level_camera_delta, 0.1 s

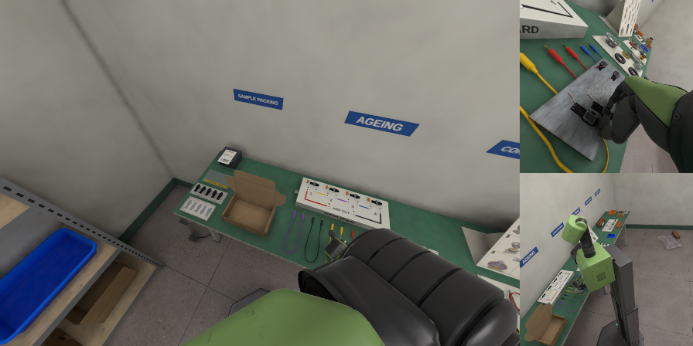R 387 851 169, 2 100 -6, 99 -3 -14, 8, tips 17 31 106, 18 63 107, 6 44 68, -10 42 61. Base. Camera 857, 0 77 64, 100 0 0

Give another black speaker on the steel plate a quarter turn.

R512500504507504499498t500501500i500499500m500500500r500500500 B500500500
